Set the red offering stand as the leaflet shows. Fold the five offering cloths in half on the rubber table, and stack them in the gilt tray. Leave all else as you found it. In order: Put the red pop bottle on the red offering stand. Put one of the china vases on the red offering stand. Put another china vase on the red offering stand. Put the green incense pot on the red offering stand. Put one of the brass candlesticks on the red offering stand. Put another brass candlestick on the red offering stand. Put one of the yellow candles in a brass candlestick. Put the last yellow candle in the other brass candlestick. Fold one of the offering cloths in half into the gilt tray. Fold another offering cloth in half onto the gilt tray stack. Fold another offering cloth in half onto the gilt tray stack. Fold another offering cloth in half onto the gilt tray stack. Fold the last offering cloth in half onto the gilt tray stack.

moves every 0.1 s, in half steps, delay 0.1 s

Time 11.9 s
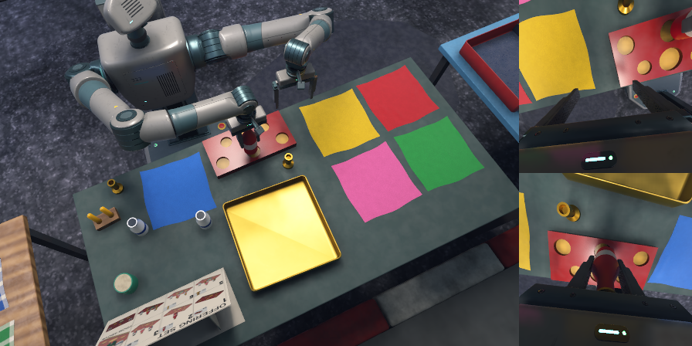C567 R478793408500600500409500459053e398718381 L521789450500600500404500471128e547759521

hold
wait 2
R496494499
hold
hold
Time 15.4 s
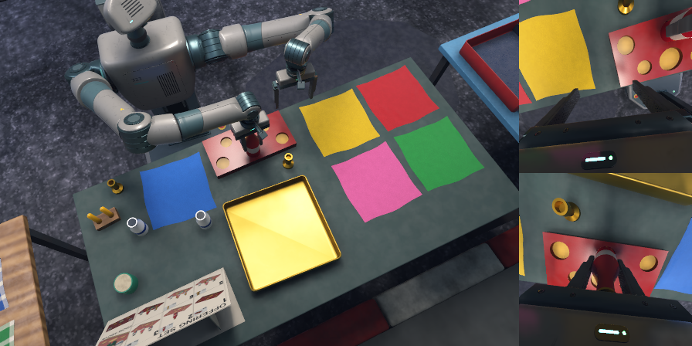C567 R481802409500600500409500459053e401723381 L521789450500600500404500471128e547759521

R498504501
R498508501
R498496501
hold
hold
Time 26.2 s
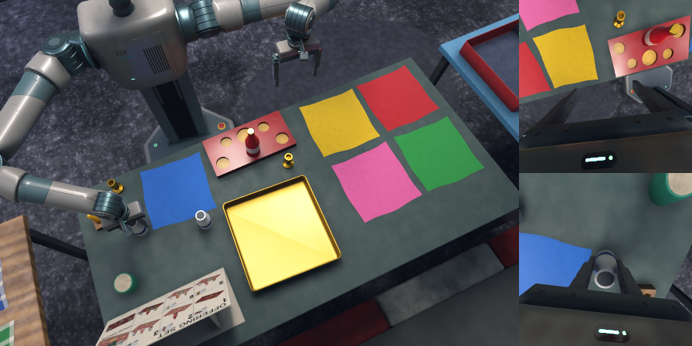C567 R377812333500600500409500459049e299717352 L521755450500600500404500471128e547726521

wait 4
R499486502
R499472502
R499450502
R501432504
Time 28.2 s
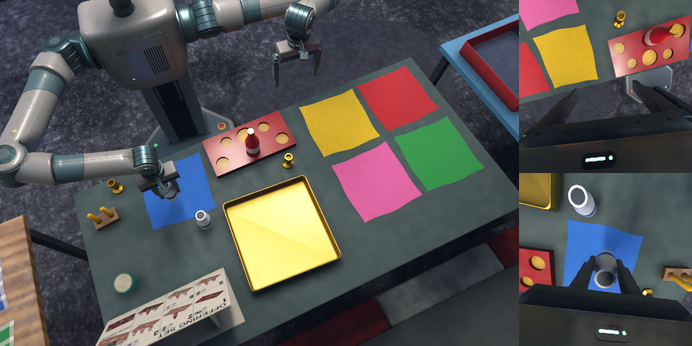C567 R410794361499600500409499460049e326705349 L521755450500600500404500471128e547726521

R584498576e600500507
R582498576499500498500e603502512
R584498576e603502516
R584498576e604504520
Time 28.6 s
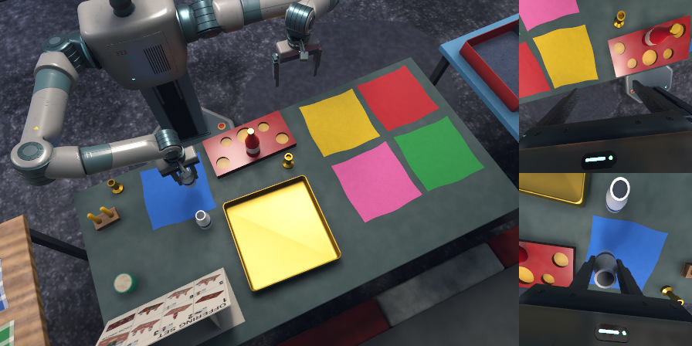C567 R425794374499600500409499460049e344704350 L521755450500600500404500471128e547726521

R584498576e603506524
R582498576e602506529
R582502576e601510533
R579512573e598516536
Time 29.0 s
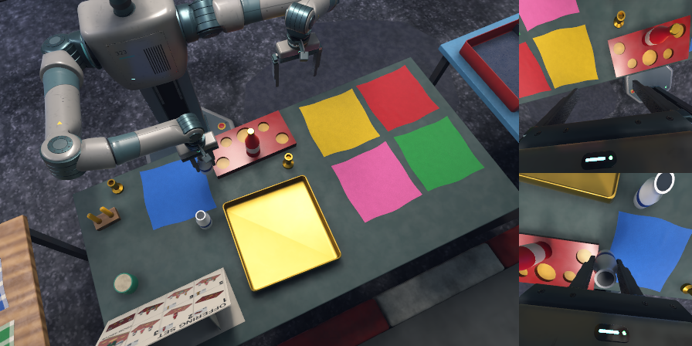C567 R440794387500600499409499460049e362705354 L521755450500600500404500471128e547726521

R563530559e580526531
R543546540e556536521
R520548519e532534511
R507538508
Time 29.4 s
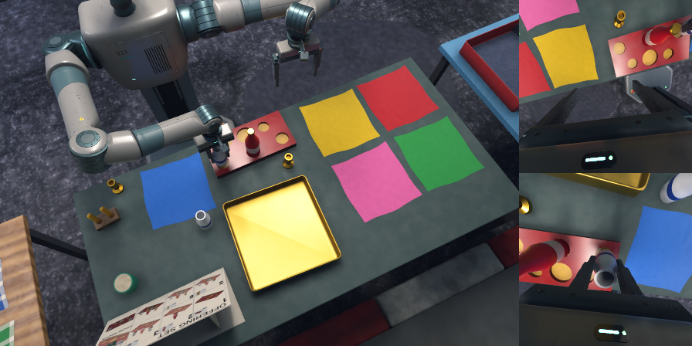C567 R451800396500600499409499460049e377708359 L521755450500600500404500471128e547726521

R499522502
hold
R498500501
hold
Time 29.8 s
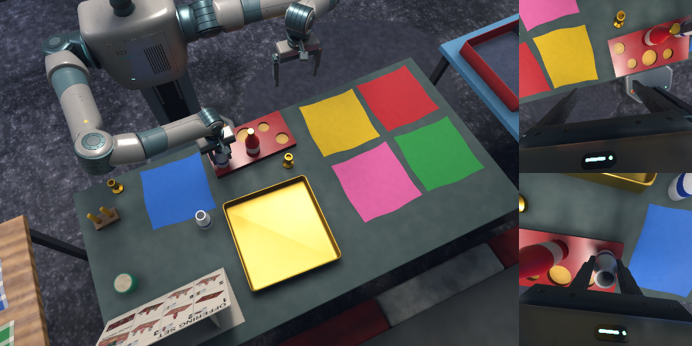C567 R451804397500600500409500460049e379711360 L521755450500600500404500471128e547725521

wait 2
R496498501
hold
R496502501
R496504501
R496506501
R496504501
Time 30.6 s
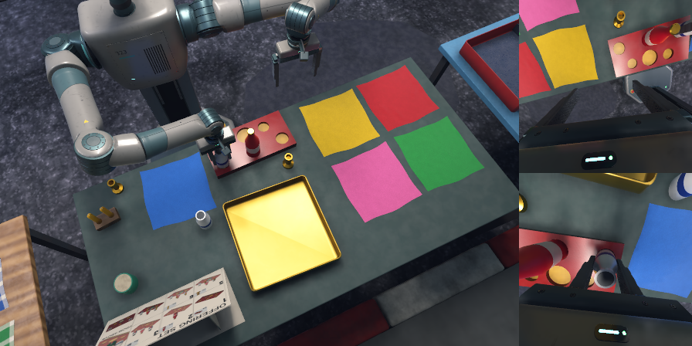C567 R451805396500600499409500459049e379712359 L521755450500600500404500471128e547726521

R496504501
R498504501
R498506501
R498506501
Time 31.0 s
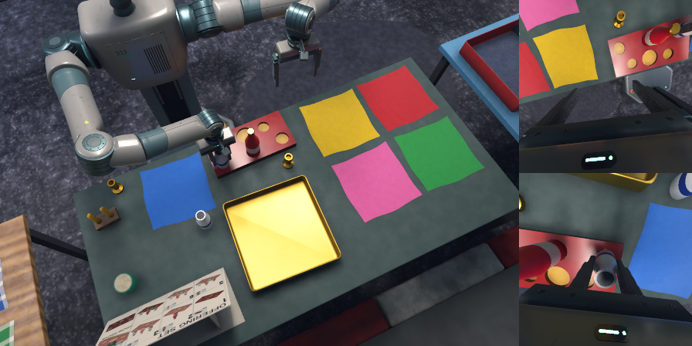C567 R451806396500600499409500460049e379713359 L521755450500600500404500471128e547725521

R497506503
R497504503
R499504502
R498504501
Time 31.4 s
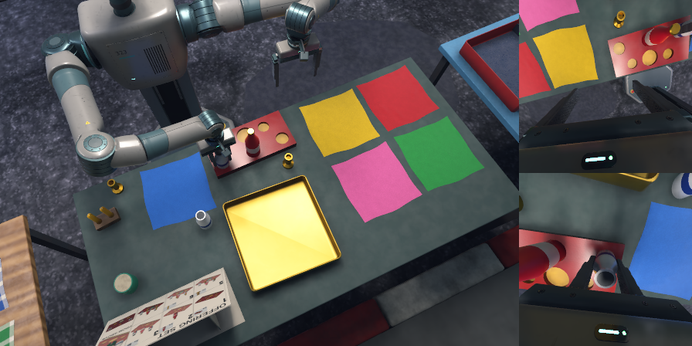C567 R451807397500600500409500460049e379714359 L521755450500600500404500471128e547725521

R498506501
R498506501
R498498501
hold
hold
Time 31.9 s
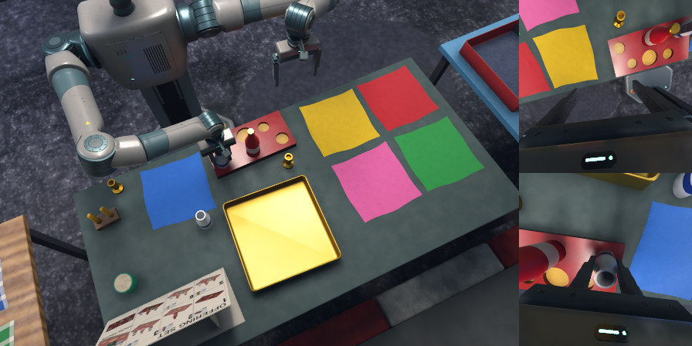C567 R451808397500600500409500460049e379714359 L521755450500600500404500471128e547725521

hold
hold
hold
R498498501500500500527
hold
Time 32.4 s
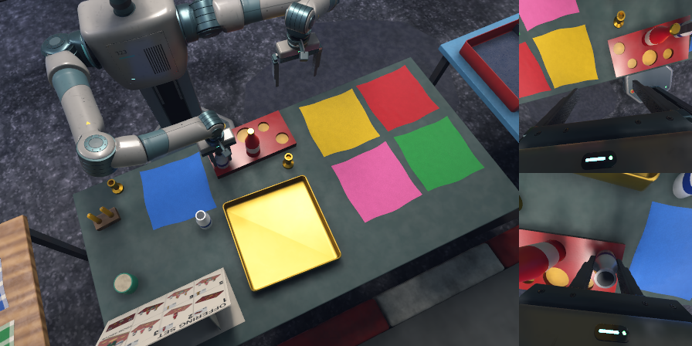C567 R451808397500600500409500459054e379714359 L521755450500600500404500471128e547726521

hold
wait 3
R496486501499500498518
R496472501
R496450501
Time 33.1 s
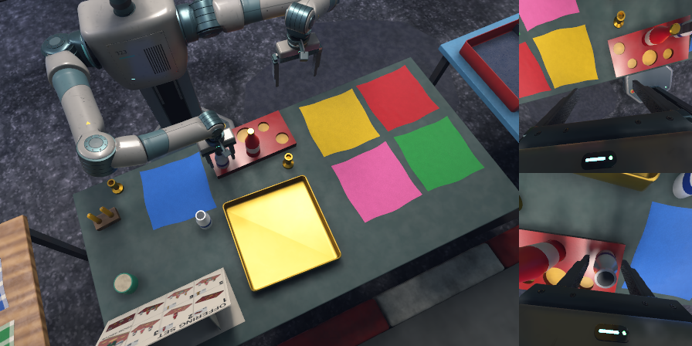C567 R451808397500600500409500459084e379714359 L521755450500600500404500471128e547725521

R496432501
R496412499
R491400492
R478402475
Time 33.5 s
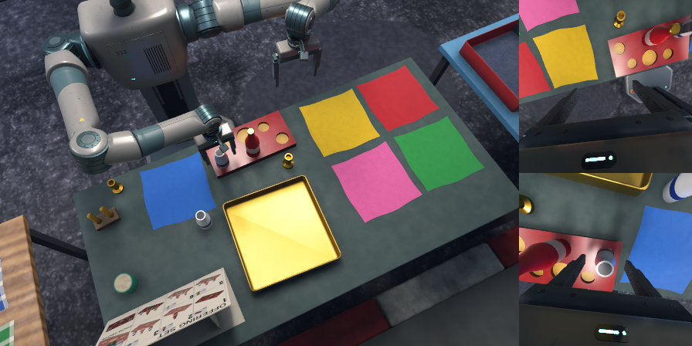C567 R451797396501600499409500459094e377707359 L521755450500600500404500471128e547725521

R461418453
R446448430
R438474416
R435492411e419498473
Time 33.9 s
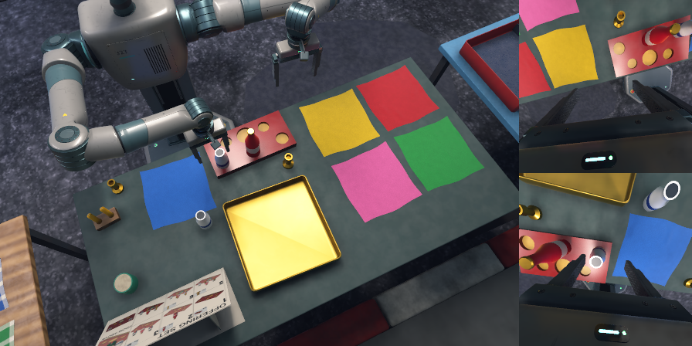C567 R446782389501600499409501459094e368699357 L521755450500600500404500471128e547725521

R432500409
R432502409
R432502407
R432502407
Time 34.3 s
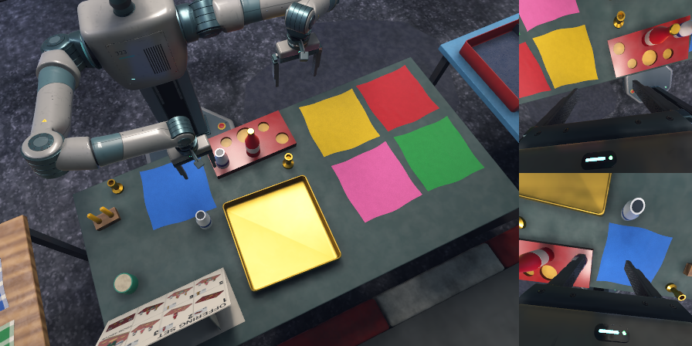C567 R435782373501600500409501459094e353699352 L521755450500600500404500471128e547726521

R432500407
R432502407
R433502407
R434502409e441506496
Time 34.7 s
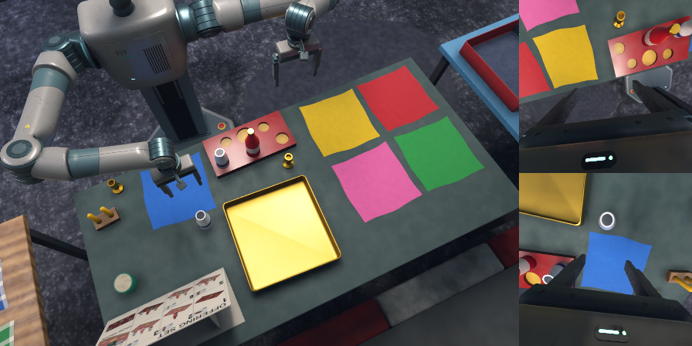C567 R424782359501600500409501459094e338702349 L521755450500600500404500471128e547726521

R432502409
R432500409
R432500407
R432502407
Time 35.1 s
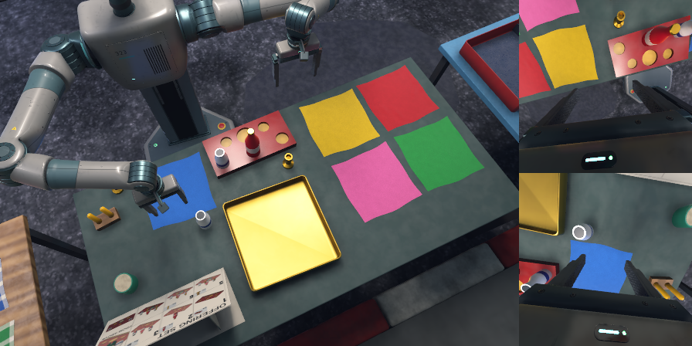C567 R413783343501600500409501459094e327703349 L521755450500600500404500471128e547726521

R432502407
R432502407
R433500407
R434500409
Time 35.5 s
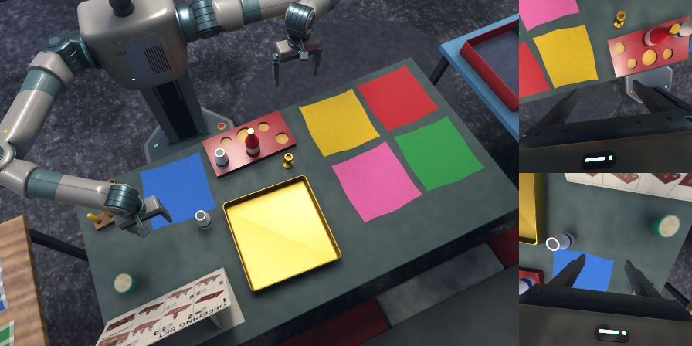C567 R400784324501600500409501459094e318706349 L521755450500600500404500471128e547726521

R432502409e482506501
R432502409
R432502407
R432502407
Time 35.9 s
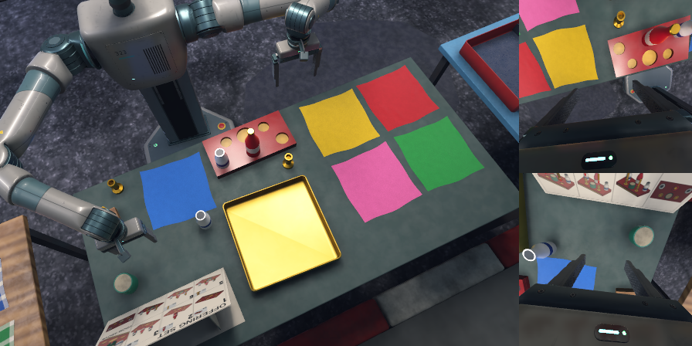C567 R389784308501600500409501459094e314707349 L521755450500600500404500471128e547726521

R432506407
R435520413
R442538423
R459558445
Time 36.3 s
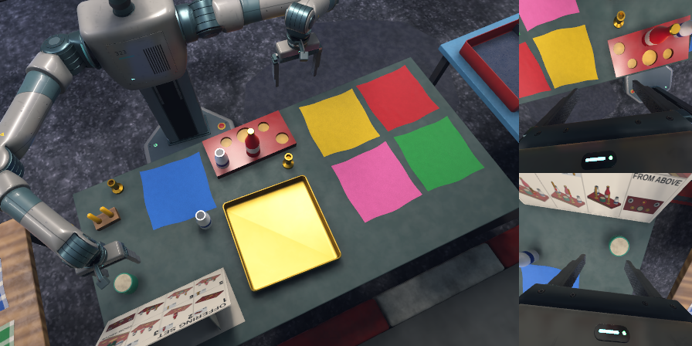C567 R377785292501600500409501459094e314710349 L521755450500600500404500471128e547726521

R476566467
R490560486
R495544497
R498524501
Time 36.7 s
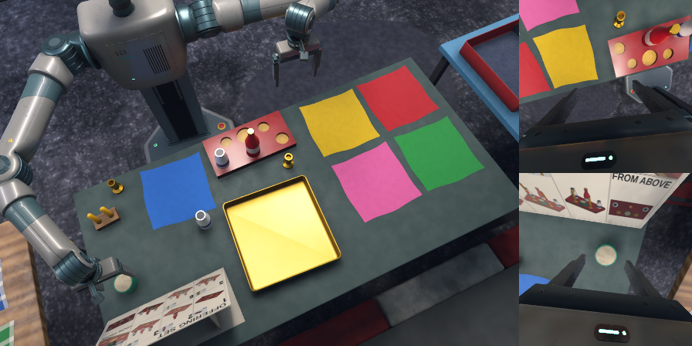C567 R372796284501600500409501459094e316717348 L521755450500600500404500471128e547726521

hold
hold
hold
hold
hold
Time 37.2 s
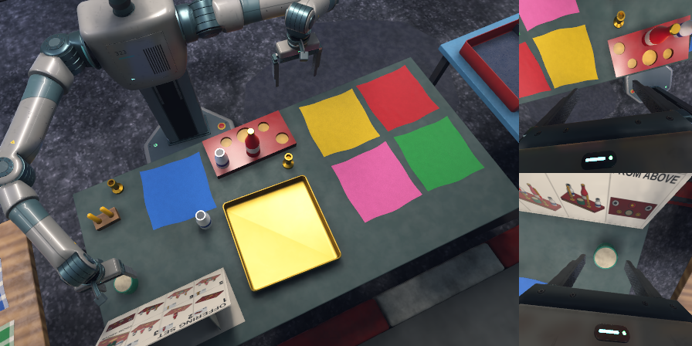C567 R372799284501600500409500459094e316719348 L521755450500600500404500471128e547726521

R499500502
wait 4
L498498501
hold
L499500498499498502500
L501502498
L501502498499496502500
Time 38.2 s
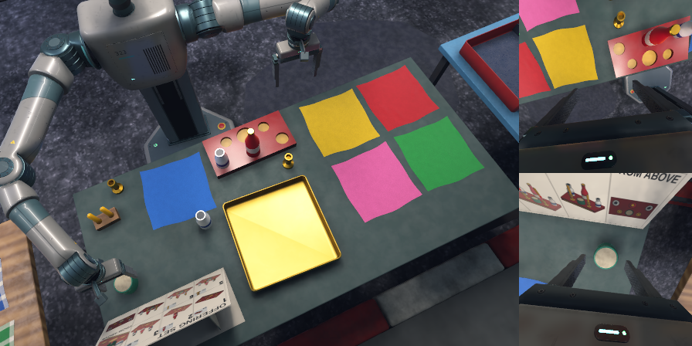C567 R372799284501600500409500459094e316719348 L521755450499600500405499470128e547726521

L503502497499496502500e500510494
L503502495499496502500
L504504493499496504500
L504506493499496504500
